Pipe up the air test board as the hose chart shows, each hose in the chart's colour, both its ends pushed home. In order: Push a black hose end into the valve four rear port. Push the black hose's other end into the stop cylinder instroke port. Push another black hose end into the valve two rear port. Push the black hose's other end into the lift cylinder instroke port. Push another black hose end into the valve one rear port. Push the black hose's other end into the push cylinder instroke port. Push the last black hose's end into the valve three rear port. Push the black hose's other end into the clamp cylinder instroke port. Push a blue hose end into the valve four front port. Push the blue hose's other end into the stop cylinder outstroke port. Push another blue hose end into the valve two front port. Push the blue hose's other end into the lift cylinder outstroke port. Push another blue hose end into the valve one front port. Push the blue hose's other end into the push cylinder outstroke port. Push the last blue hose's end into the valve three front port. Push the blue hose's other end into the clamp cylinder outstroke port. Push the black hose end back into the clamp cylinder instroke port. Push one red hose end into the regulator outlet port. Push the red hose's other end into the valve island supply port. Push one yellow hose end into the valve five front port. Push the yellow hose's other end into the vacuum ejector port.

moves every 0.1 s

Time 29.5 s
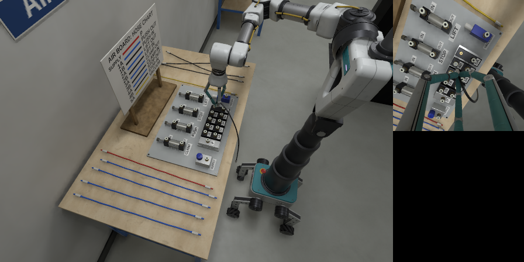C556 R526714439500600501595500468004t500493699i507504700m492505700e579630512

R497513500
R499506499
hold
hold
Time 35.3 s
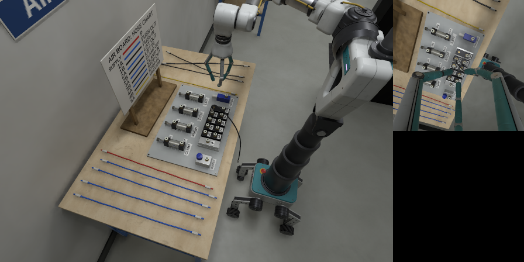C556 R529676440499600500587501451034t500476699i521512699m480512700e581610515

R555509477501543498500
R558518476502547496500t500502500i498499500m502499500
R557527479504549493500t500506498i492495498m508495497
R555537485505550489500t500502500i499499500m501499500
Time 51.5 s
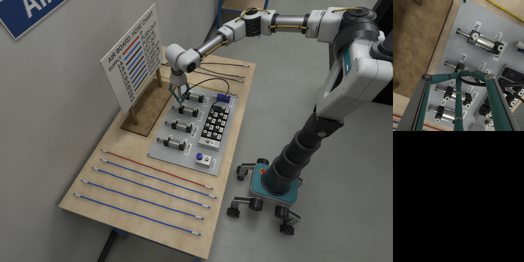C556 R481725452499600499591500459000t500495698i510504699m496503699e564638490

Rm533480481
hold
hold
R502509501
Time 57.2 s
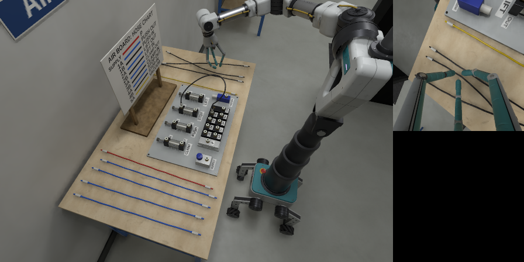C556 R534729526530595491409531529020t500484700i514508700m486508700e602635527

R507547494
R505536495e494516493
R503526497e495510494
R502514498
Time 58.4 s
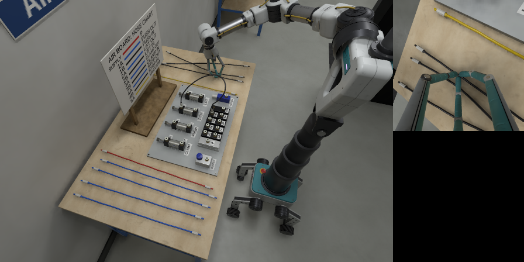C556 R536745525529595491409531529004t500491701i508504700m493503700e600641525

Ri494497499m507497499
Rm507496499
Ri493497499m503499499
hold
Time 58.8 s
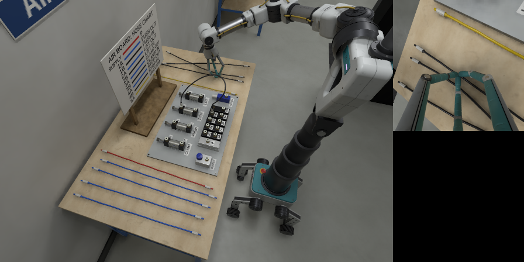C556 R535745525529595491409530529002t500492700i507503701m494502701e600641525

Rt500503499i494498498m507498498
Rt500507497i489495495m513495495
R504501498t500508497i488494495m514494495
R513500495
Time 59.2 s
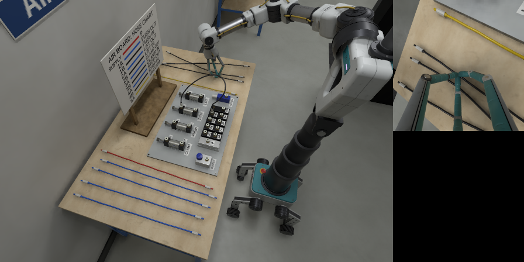C556 R535745525529595491409530529000t500494699i506502700m494501701e600641525

R526500491m514494495
R542500486
R555500482
R564500478
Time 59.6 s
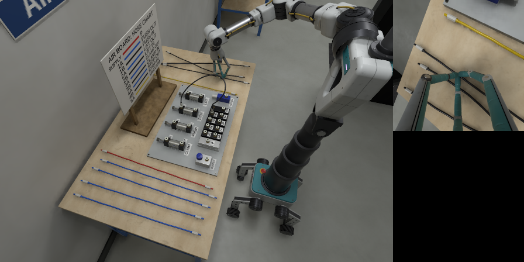C556 R546745522529595491409530529000t500494699i506502700m494501701e611640530

R569500476e555489520
R571501476499501499500
R570501476
R564500478
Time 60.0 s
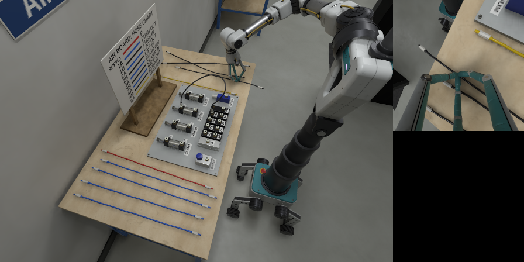C556 R569745514528595491409530529000t500494699i506502700m494501701e630636536

R555500481
R539500486
R524500491
R513501495t500503499i492497496m509497496
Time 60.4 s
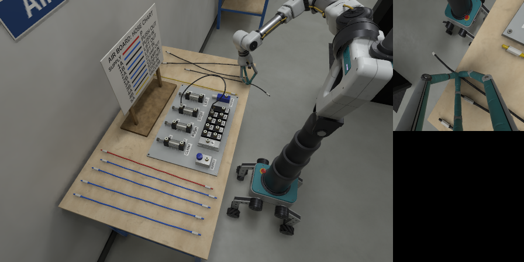C556 R583745509529595491409530529000t500494699i506502700m494501701e641634538

Rt500498500i499501498m501501498
R504500498t500494501i504504499m496504499
Rt500493501m495505499
Rt500493501i504504500
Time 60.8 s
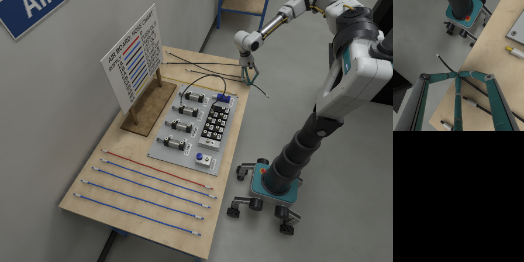C556 R585745509529595490410531529007t500489699i508504699m491504699e642634538

Rm496504501
Rt500501500i504503501
R500499499t500498500i506505501m494505501
R499497499t500494500i510507501m490507501
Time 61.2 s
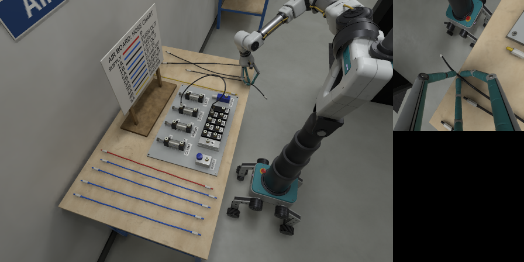C556 R585745509529595490410531529013t500487700i511506699m489506699e642634538

R498494500i510507501m489507501
R497491500i508505501m491506501
R496489500i502501501m497502501
R497490500i497498500m503498500
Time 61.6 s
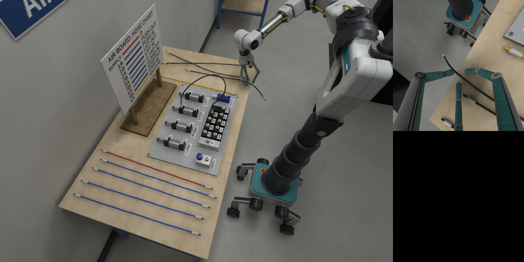C556 R584743509529595490410531529034t500481700i521513700m478513700e642633538

R498493499i496497500m505497500
hold
Ri498499500m502498500
hold
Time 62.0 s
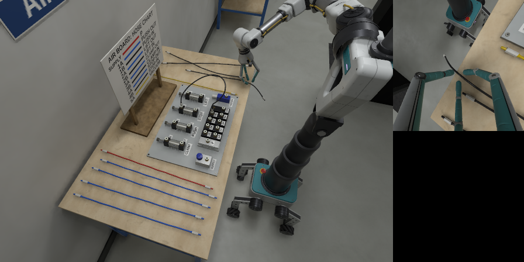C556 R583742509529595490410531529027t500481700i517510700m483510700e642633538

hold
hold
hold
hold
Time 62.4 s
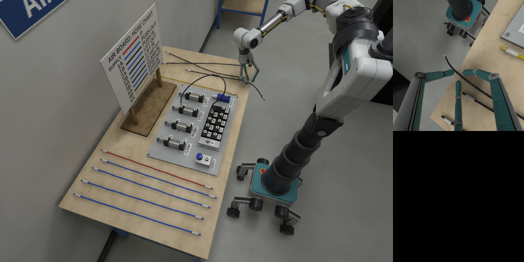C556 R583742509529595490410531529026t500481700i517510700m483509700e642633538

R512499495500500501500
R524501491501500502500
R540505486501500503500
R548511482501500504500
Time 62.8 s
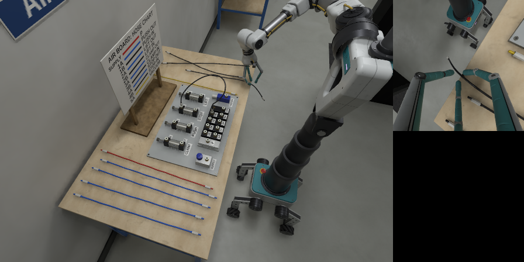C556 R589742507528596491409529530026t500481700i517510700m483509700e648631538

R550522481501499505500
R545531483501499505500
R533536487501499504500
R521534491
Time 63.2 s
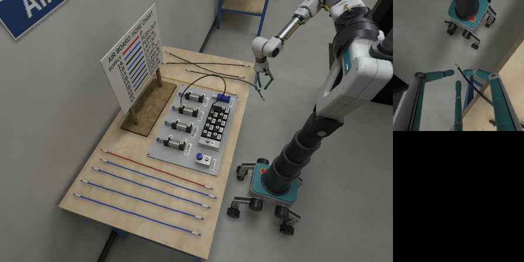C556 R604752502523597492407524529026t500481700i517510700m483509700e657630538

R510525495
R505515497500500501500
R502507499
R501502499
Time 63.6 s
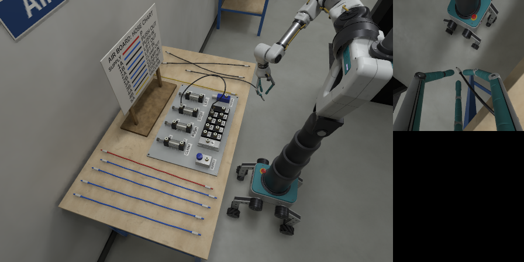C556 R607759501522597493407523529026t500481700i517510700m483509700e657633538

hold
hold
hold
hold
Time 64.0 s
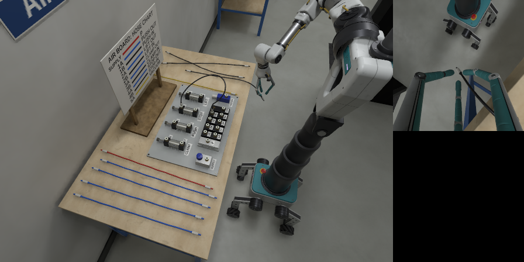C556 R607759501521597492407523529026t500481700i517510700m483509700e657633538

hold
hold
hold
hold
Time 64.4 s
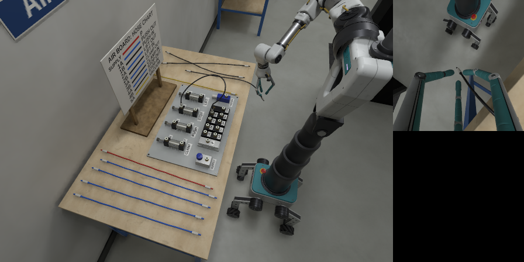C556 R607759501521597492407523529026t500481700i517510700m483509700e657633538

hold
hold
hold
R499505499499500497500
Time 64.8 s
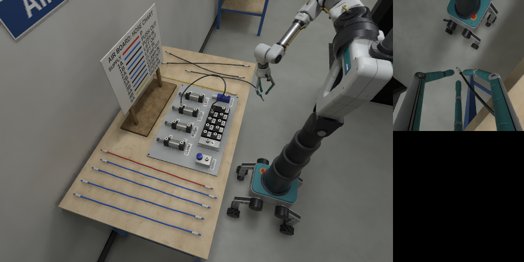C556 R607759501521597493407523529026t500481700i517510700m483509700e657633538

R497512500498501493500e480510500
R495519501496501490500e470515499
R493521501495501489500t500503500i497498500m503498500
R495516500496501491500t500503499i496497499m504498499
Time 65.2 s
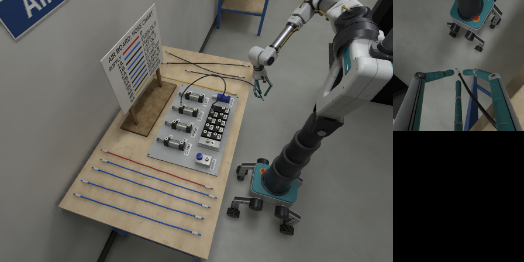C556 R606765501531595488410533529024t500481700i516510700m484509700e649637537

R498510499498501493500t500505499i494496498m506497498
R499504499t500501500i499499500m501500500
Rt500503499i496498499m504498499
R500500499t500500501i501501501m499501501
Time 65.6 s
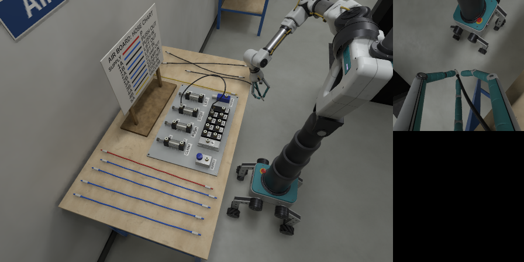C556 R606768501536592486412539529016t500485699i512507699m488507699e644640537

Rt500503500i497498499m503498499
Rt500500501i500500501m500500501
Rt500504501i497498501m503498501
Rt500504500
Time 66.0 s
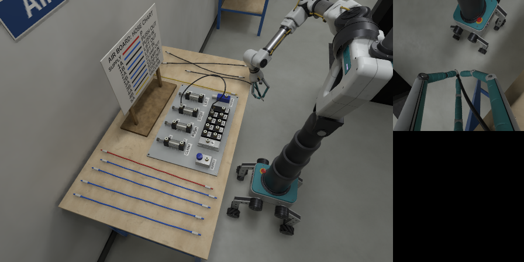C556 R605768501536592486412539529011t500487700i510506699m490506699e644640537

Rt500506500i496497500m504497500
Rt500506500i495497500m505497500
Rt500503499i496498498m504498498
Rt500506498i492495497m508495497
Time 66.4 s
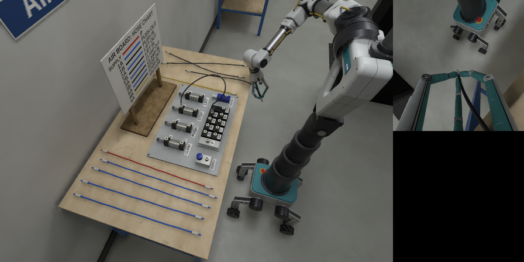C556 R605768501536592486412539529005t500492700i508504701m492505701e644640537

Ri491495497m509495497
Rt500506498
hold
hold
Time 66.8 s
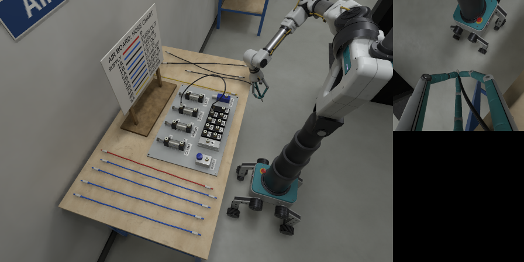C556 R605768501536592486412539529004t500492700i507504700m492504701e644640537

R499485499501498504500t500508497i489494495m511494495
R498470500502496508500t500509497i488494495m512493495
R495450500503493513500
R494437501503490516500
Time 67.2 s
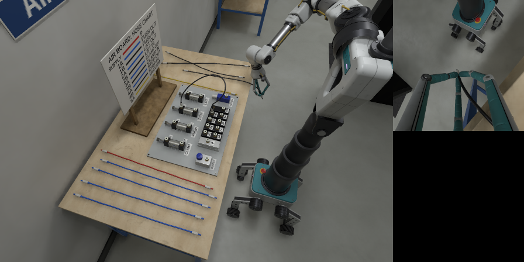C556 R604760502530595489409531526004t500493700i507504700m492504700e650635538

R490426501501486516500
R487421502499483514500
R481419503495478509500
R478419504493474505500
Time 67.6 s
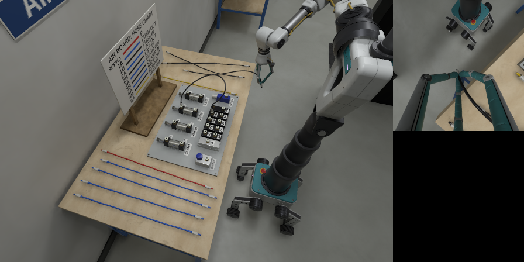C556 R599734503514599493401515508004t500493700i507504700m492504700e665622538

R476420504493470503500
R475419504493468503500
R476419503495467504500
R476419503496466505500
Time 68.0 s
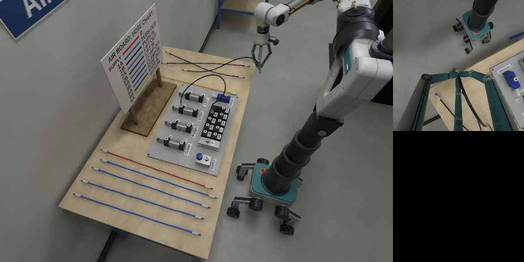C556 R590707505512599490405509471004t500493700i507504700m492504700e667617537

R478419501498464507500
R480419500499462507500
R483419498500459508500
R486419496501456508500
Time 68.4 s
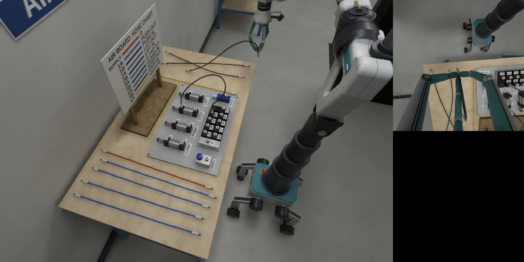C556 R582680506507600493426501433004t500493700i507504700m492504700e664615538

R487420495502453507500
R488420494503451506500
R488421493503451505500e471485502
R489424490502451503500e468479501
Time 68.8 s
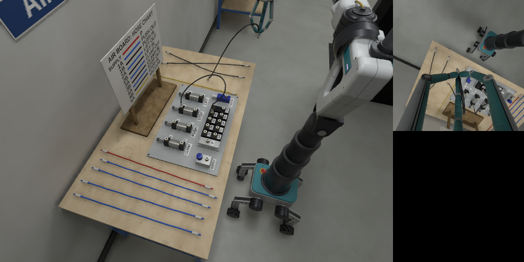C556 R577653505501600498474499403004t500493700i507504700m492504701e655612539

R490435481501452502500e469472499
R490448470501452500500e470470498
R491465455501453500500e469471496
R491479442500453500500
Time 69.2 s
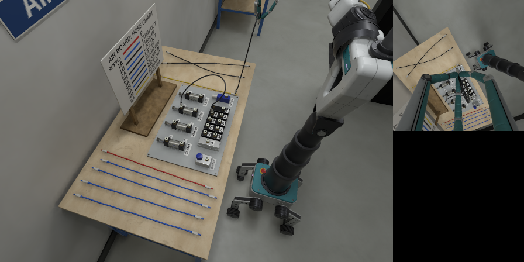C556 R573634497500600500530500405004t500493700i507504700m492504701e643602539

R492491432500453500500
R491499427499455499500
R488508426499460498500
R485517428498467497500e444491484
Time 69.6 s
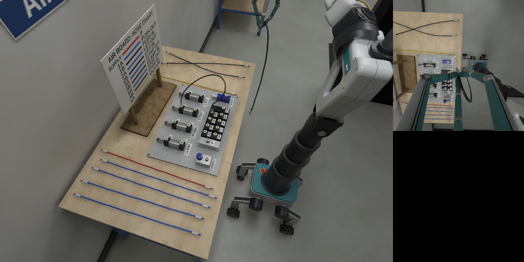C556 R570633474501600501575500433004t500493700i507504700m492504701e625595535

R480527431498475497500e443496481
R477536433498483497500
R475542435499488499500
R474545436499491501500
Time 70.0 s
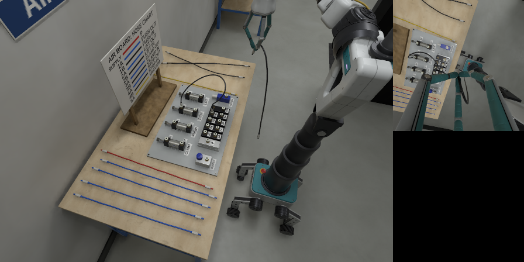C556 R562644451505600501589496454004t500493700i507504700m491504701e602594527

R474546437499492503500e446517470
R474546438499493504500
R473547440499494504500
R471548444499494503500
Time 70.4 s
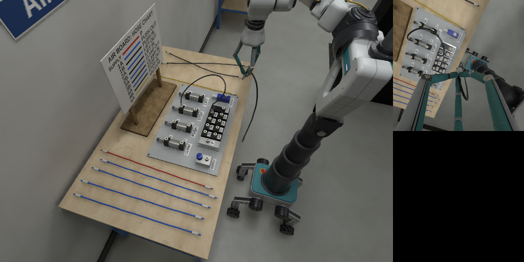C556 R553660430502600501593498462004t500493700i507504700m491504701e582600514

R467550455499495502500
R464551468499496502500
R460553481
R458553491
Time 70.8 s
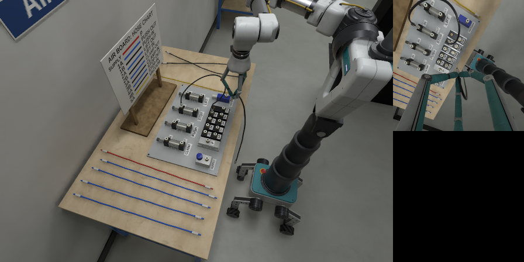C556 R542675418501600500594499467004t500493700i507504700m491504701e570611503

R461548497e493529491
R466541499e495521493
R475529500
R485519500
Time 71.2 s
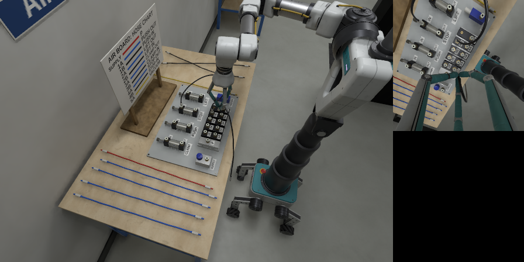C556 R528693416501600500595499468004t500493700i507504700m491504701e567619499

hold
R498502500
hold
hold
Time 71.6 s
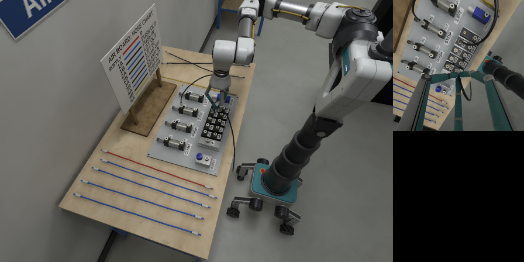C556 R527695417500600500595500467004t500493700i507504700m491504701e567621499

R500499499
hold
hold
R500501499
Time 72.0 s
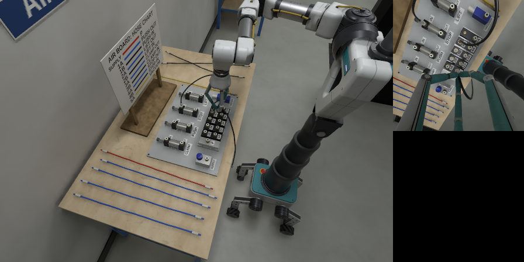C556 R526695417500600500595500467004t500493700i507504700m492504701e567621499

R496510500
R491522502
R486535503
R484543504
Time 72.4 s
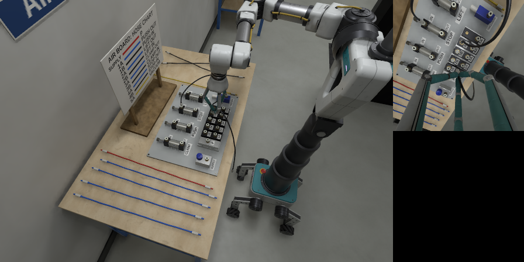C556 R524701418500600500595500467004t500493700i507504700m492504701e566624498

R485542503
R489536502
R493523501
R497513500
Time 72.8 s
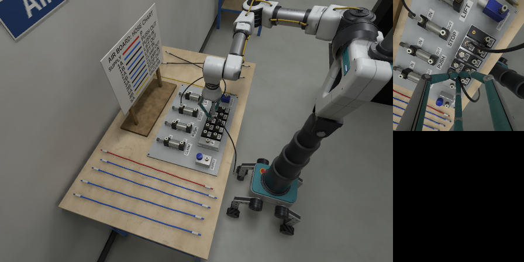C556 R519714419500600500595500467004t500493700i507504700m492504701e566631497

hold
R500502499
hold
hold
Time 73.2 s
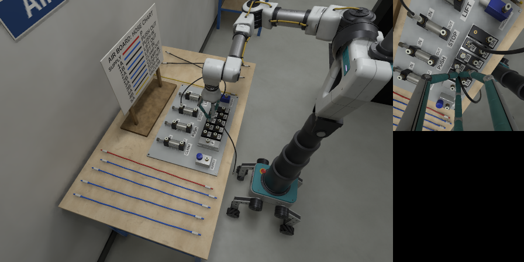C556 R519716419500600500595500467004t500493700i507504700m492504701e567632497

hold
hold
hold
R501504500
R500509502
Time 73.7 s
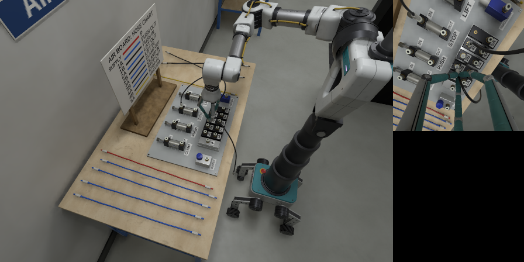C556 R519716419500600500595500467004t500493700i507504700m492504701e567633497

R500511501
R500510499
R501507497
R501506497
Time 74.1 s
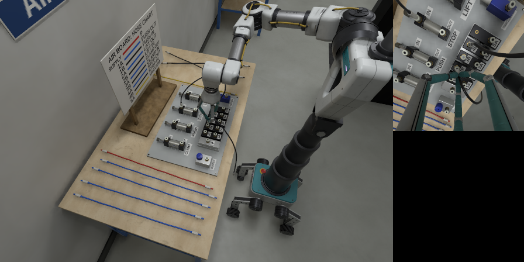C556 R518720420500600500595500467004t500493700i507504700m492504701e567635496

R501505497
R501505497
R501504497
R501503498
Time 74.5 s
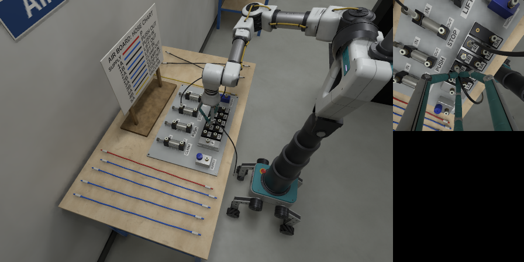C556 R519722419500600500595500467004t500493700i507504700m492505701e567636496

R499502501
R497501503
R496501505
R496502505
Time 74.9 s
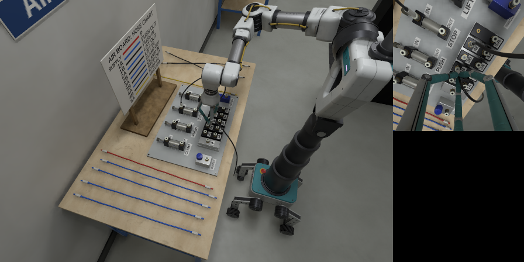C556 R518722420500600500595500467004t500493700i507505700m492505701e567636496

R497503504
R498505502
hold
hold
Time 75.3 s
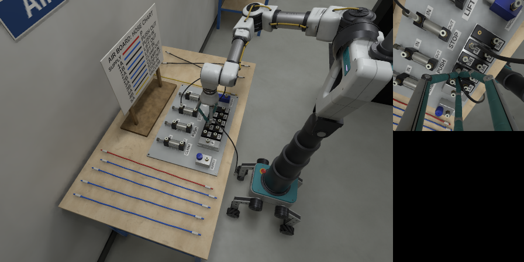C556 R517723421500600500595500467003t500493700i507505700m492505701e567636496

hold
hold
hold
R500503500
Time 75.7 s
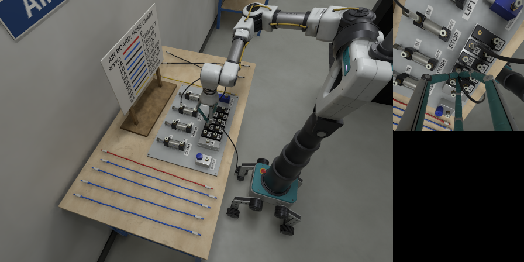C556 R517723421500600500595500467003t500493700i507505700m492505701e567636496

R499504501t500514494i481488491m521488490
R499506501t500523489i470482484m531482483
R500508501t500528487i465479480m537479479
R501511500
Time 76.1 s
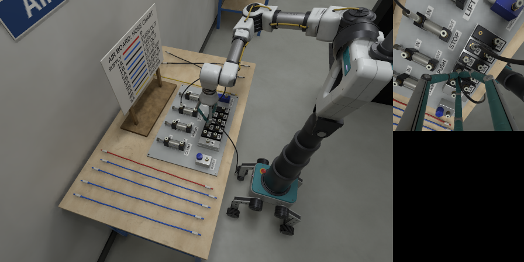C556 R516724421500600499595500467003t500494699i506504699m492504700e567636496

R501513500i465479480
R501516500
R501517501
hold
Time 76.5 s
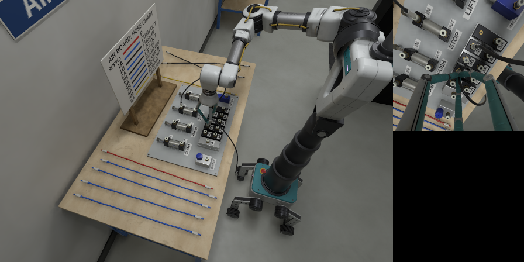C556 R517725421499600499595500467002t500494699i506503699m492505699e567637496

hold
R500514500
hold
hold
R500509500t500523489i469482484m533481483
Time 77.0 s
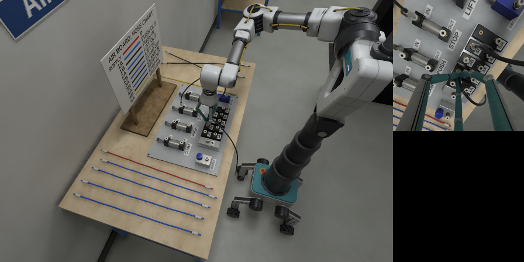C556 R517725421499600499594500467001t500495699i506503698m492505699e567637496

R500504500t500510495i485491493m518490492
R500502500t500494500i503502500m500500499e501497502
R500500500t500489501i509506501m493504500
R501497499t500487502i511507502m492504501
